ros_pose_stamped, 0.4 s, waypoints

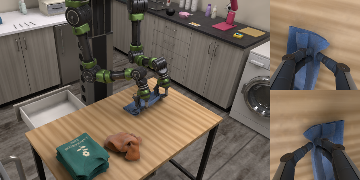R 479 -51 874, -17 -1 -99, -98 -8 17, 3, tips 0 -13 145, 12 6 147, -12 8 147. L 456 142 872, -17 -2 -98, 97 20 -17, 6, tips 0 11 144, 12 -11 146, -12 -13 146. Base. Camera 1402 -922 1851, -62 55 -56, 64 77 5
right_pose: {position: {x: 0.4795, y: -0.0510, z: 0.8735}, orientation: {x: 0.732, y: -0.676, z: -0.057, w: 0.062}}
right_gripper: {position: 0.0027}
right_thumb: {thumb_x: 0.0000, thumb_y: -0.0128, thumb_z: 0.1455}
right_index: {index_x: 0.0115, index_y: 0.0062, index_z: 0.1468}
right_middle: {middle_x: -0.0115, middle_y: 0.0077, middle_z: 0.1469}
left_pose: {position: {x: 0.4555, y: 0.1419, z: 0.8718}, orientation: {x: -0.631, y: -0.771, z: 0.063, w: 0.060}}
left_gripper: {position: 0.0057}
left_thumb: {thumb_x: 0.0000, thumb_y: 0.0109, thumb_z: 0.1436}
left_index: {index_x: 0.0115, index_y: -0.0112, index_z: 0.1464}
left_middle: {middle_x: -0.0115, middle_y: -0.0126, middle_z: 0.1460}
base: {forward: 0.0000, left: 0.0000, turn_left: 0.000}

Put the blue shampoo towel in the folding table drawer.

right_pose: {position: {x: 0.4714, y: -0.0512, z: 1.0237}, orientation: {x: 0.733, y: -0.680, z: 0.010, w: -0.016}}
right_gripper: {position: 0.0000}
right_thumb: {thumb_x: 0.0000, thumb_y: 0.0100, thumb_z: 0.1342}
right_index: {index_x: 0.0115, index_y: -0.0119, index_z: 0.1383}
right_middle: {middle_x: -0.0115, middle_y: -0.0097, middle_z: 0.1387}
left_pose: {position: {x: 0.4476, y: 0.1422, z: 1.0225}, orientation: {x: -0.634, y: -0.773, z: -0.013, w: -0.016}}
left_gripper: {position: 0.0000}
left_thumb: {thumb_x: 0.0000, thumb_y: -0.0067, thumb_z: 0.1349}
left_index: {index_x: 0.0115, index_y: 0.0052, index_z: 0.1388}
left_middle: {middle_x: -0.0115, middle_y: 0.0024, middle_z: 0.1394}
